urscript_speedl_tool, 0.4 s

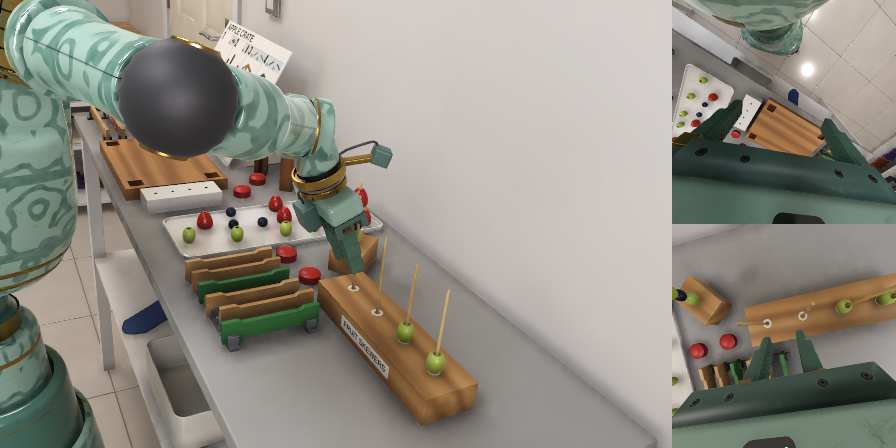R 52 428 789, 34 92 17, 47 -2 -88, 33. L -457 266 1142, 0 100 0, -74 0 67, 110. Base. Camera 548, 4 43 90, 100 -8 0

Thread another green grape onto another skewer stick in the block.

speedl(in_tool([-0.017, -0.232, -0.012, 0.01, 0.00, 0.01]), a=5) # right
rq_move(177) # right
speedl(in_tool([0.000, 0.000, 0.000, 0.00, 0.00, 0.00]), a=5) # left
rq_move(0) # left
set_base([0.000, 0.000, 0.000])
